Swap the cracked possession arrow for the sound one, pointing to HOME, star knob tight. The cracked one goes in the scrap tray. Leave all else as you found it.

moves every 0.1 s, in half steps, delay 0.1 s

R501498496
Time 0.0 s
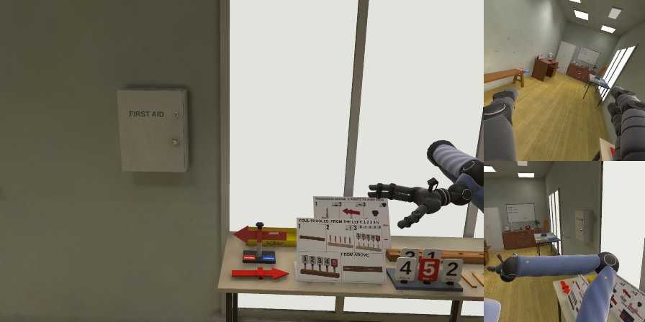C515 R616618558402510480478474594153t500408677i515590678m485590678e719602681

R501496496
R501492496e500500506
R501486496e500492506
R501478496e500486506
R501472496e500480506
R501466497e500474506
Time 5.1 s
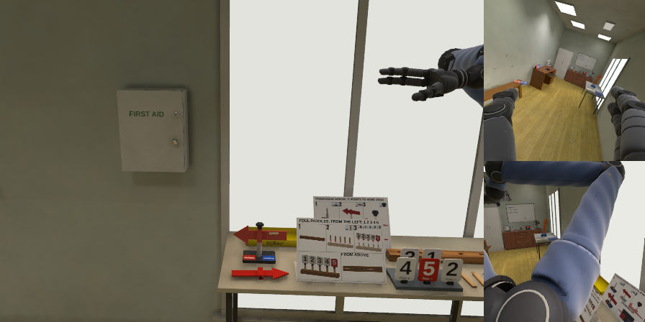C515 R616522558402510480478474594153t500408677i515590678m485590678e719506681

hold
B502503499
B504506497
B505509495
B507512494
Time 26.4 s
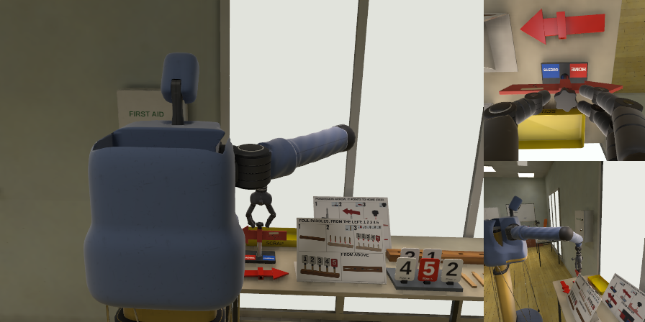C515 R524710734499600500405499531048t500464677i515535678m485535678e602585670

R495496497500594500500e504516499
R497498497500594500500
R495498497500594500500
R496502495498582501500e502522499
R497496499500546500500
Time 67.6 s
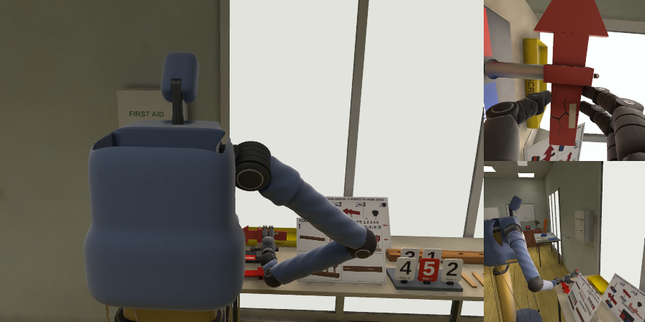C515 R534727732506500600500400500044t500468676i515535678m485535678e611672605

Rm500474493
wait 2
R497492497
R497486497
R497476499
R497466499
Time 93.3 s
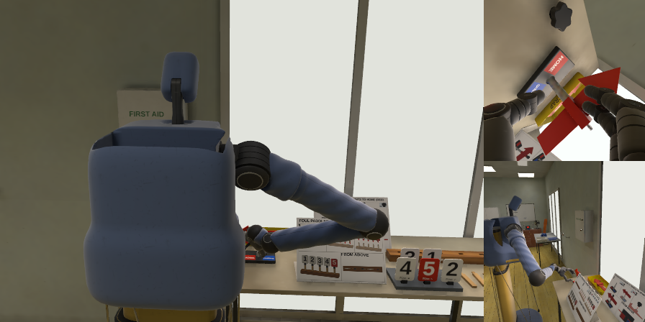C515 R515730715502562578440439551066t500455676i515543678m485543678e622652609

R482500497484490490500
R484500496484490490500
R484500495483490493500e505476524
R486500496484490495500e501476531
R486502496484490495500e493484538
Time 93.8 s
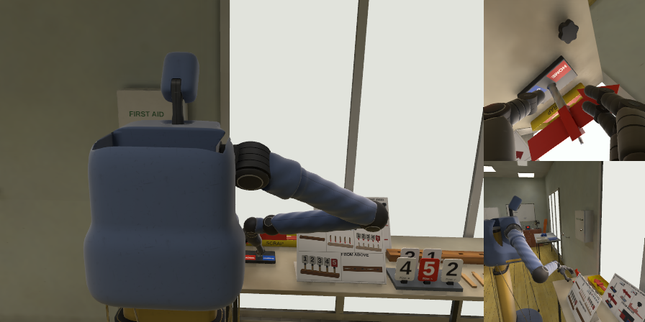C515 R511731714502572569430452552066t500455676i515543678m485543678e622647616

R486502496483490493500e488490548
R487502498483490493500e481492554
R489500497483490493500e478492557
R487502498483490493500e475488562
R485504498479488492500e467490571
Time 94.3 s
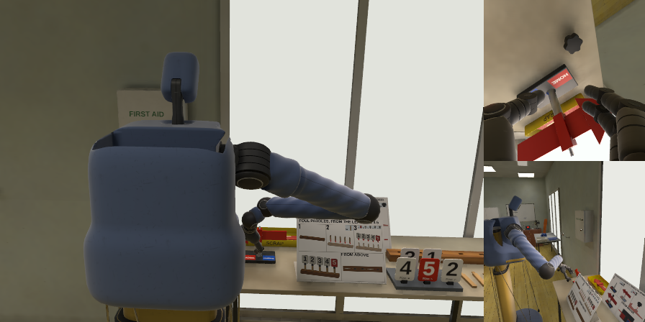C515 R508731713500580560421464549066t500455676i515543678m485543678e618645630

R476504497471480488500e455490585
R470504497466474485500
R466502498459470483500
R459504496453464483500
R455506495450460486500e431474601
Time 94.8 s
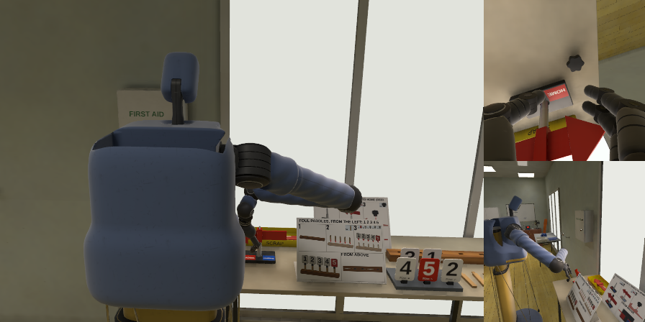C515 R500733712499595532406488532066t500455676i515543678m485543678e604642653

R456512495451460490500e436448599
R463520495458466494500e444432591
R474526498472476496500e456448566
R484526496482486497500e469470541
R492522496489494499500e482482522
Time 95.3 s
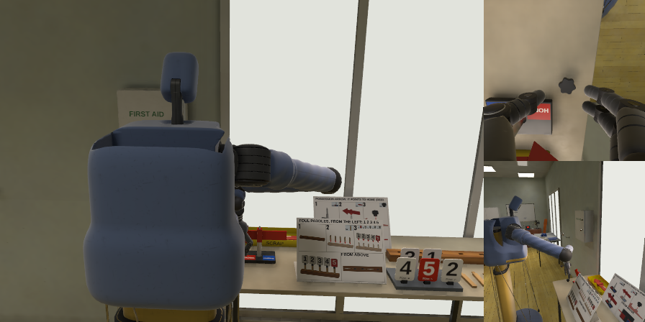C515 R492740711500600502400500506066t500455676i515543678m485543678e590630673

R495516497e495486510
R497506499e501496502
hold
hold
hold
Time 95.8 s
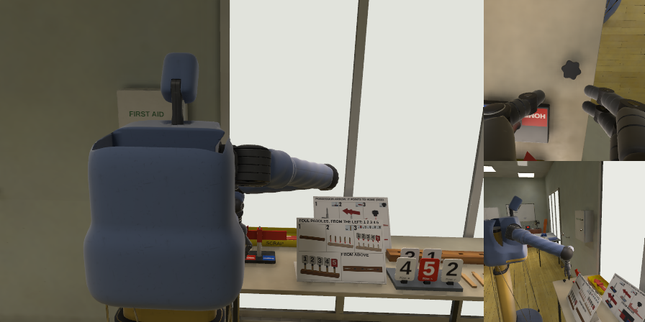C515 R492742711500600500400500505066t500455676i515543678m485543678e589628675

hold
R495498491500502500500e502494499
R494498481502504499500e501484504
R491500469502508499500e502480506
R489500457500512500500e502474508
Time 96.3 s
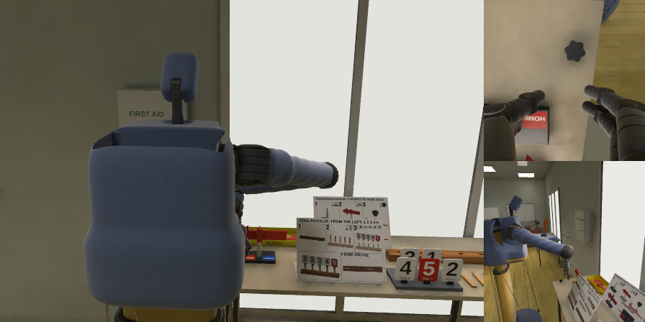C515 R491743707500600500400500509066t500455676i515543678m485543678e589625676

R488500454500514500500e501470510
R488500455500512500500e499470511
R489500466500510500500e499476509
R494498479500506500500e500480506
R496498487
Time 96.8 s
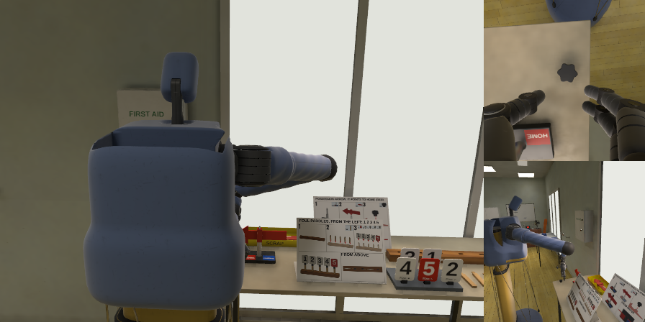C515 R489743697500600501402500519066t500455676i515543678m485543678e587618680

hold
R499498498
hold
hold
hold
R495498491
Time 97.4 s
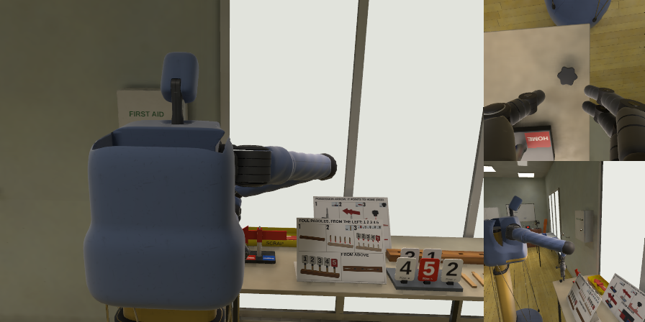C515 R489743697500600501402500519066t500455676i515543678m485543678e587618680

R495498483
R494496473500502500500
R492496467
R491498471
R494498479
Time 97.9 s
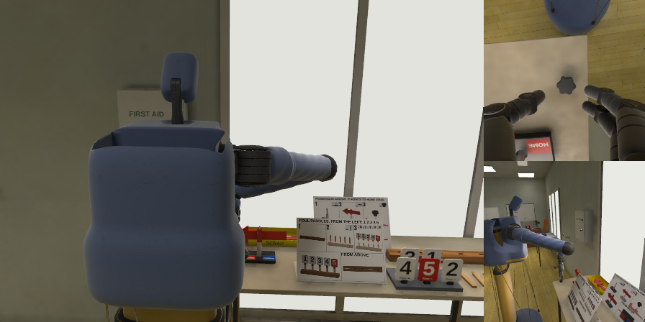C515 R487743690500600501402500520066t500455676i515543678m485543678e587619679

R496498487498500501500
hold
hold
R497504499t500504500i500496500m500496500
R497510499499500498500t500505500i500495500m500495500
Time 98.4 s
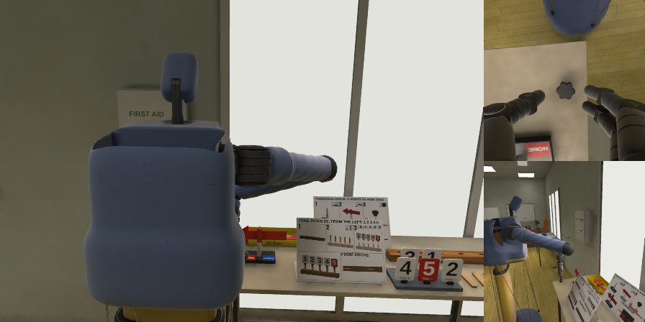C515 R487744689499600500402500520065t500456676i515543678m485543678e587620679

R497520497i500495500m500495500
R497526497t500501500i500499500m500499500
R497530499t500507499i500494499m500494499
R497528499t500503500i500498500m500498500e497514497
R497520497502498499500t500507499i500494499m500494499
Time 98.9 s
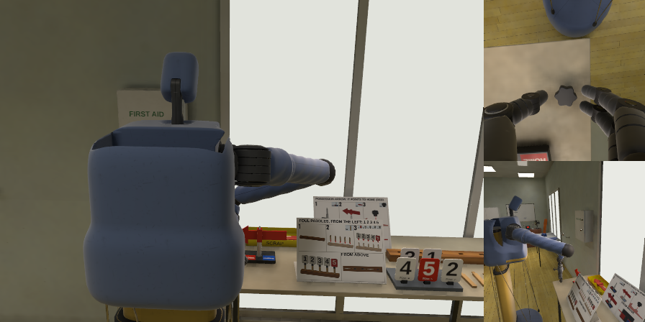C515 R487751689500600499402501520051t500463676i515536678m485536678e585624679

R497510499t500499501i500501500m500501500
R499504498i500501500m500501500
hold
hold
R497498499
Rt500505500i500496500m500496500
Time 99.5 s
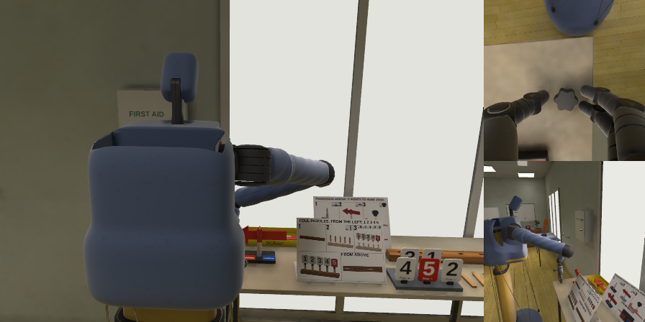C515 R487753689501600500402501519052t500462677i515536678m485536678e585625679

hold
Rt500505500i500496500m500495500
Rt500505500i500496500m500496500
Rt500505500i500496500m500496500
Rt500505500i500496500m500496500
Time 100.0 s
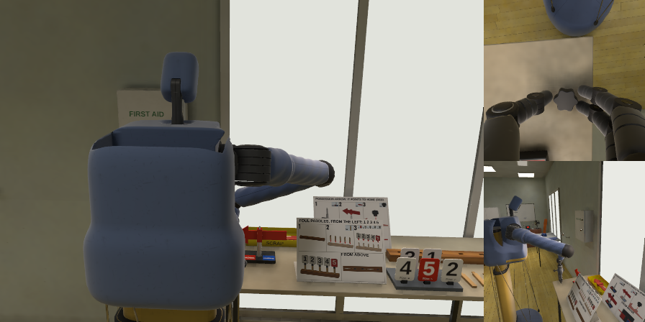C515 R487753689501600500402501519039t500470677i515531678m485531678e585625679

Rt500505500i500496500m500496500
Rt500505500i500496500m500496500
Rt500500499i500496500m500501500
Rt500499499i500496500m500501500
Rt500508498i500496499m500495499
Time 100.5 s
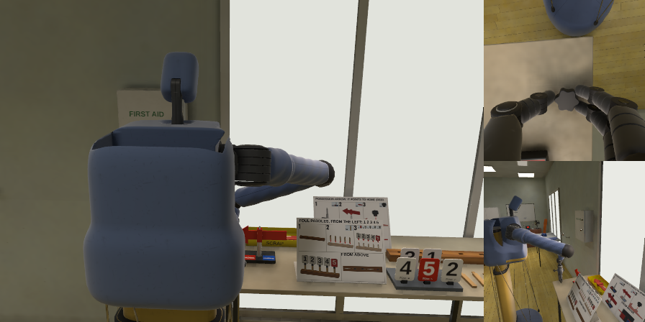C515 R487753689501600500402501519033t500472677i515527678m485529678e585625679

Rt500516495i500492497m500489497
Rt500514496i500494498m500491498
Rt500514495i500491497m500489497
R497490499t500513496
R497482499i500490497
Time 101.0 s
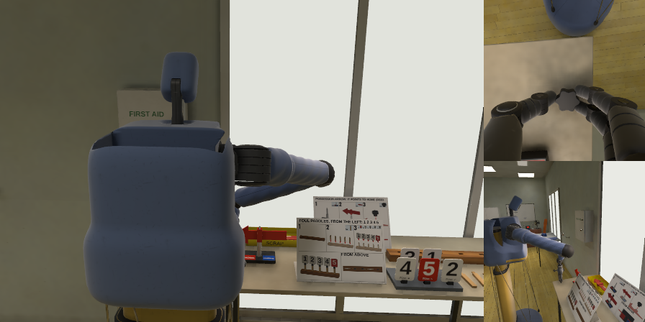C515 R487753689501600500402500519030t500475676i515527678m485528678e585625679

R499470498500498500500
R501460497502494499500
R504454499507482496500
R506456500512470492500
R509462501518456490500m500488497e500470508
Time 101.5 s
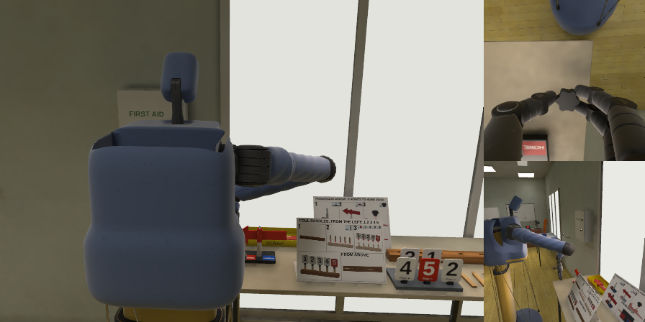C515 R488744689502600504400502509030t500475676i515526678m485528678e586620680

R511468501522444489500e505472503
R515472502525440486500e513482496
R517474501525438486500t500515494i500488496m500487496e521488485
R516474504522436485500t500517494i500487496m500485496e530486480
R517472507518436484500t500518493i500486495m500485495e538480474
